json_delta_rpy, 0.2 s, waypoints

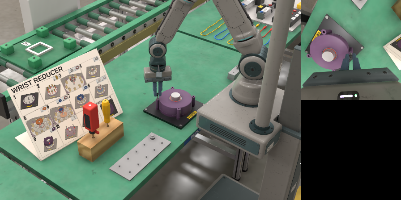R 389 194 97, 0 0 -100, 66 75 0, 10. Base. Camera -562 1339 1152, 53 -61 -59, -76 -65 0

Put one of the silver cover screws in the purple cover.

{"arm": {"position": {"x": -0.2, "y": -0.1, "z": -18.8}, "rotation": {"roll": 0.3, "pitch": -0.1, "yaw": -0.4}, "grip": 0.00}}
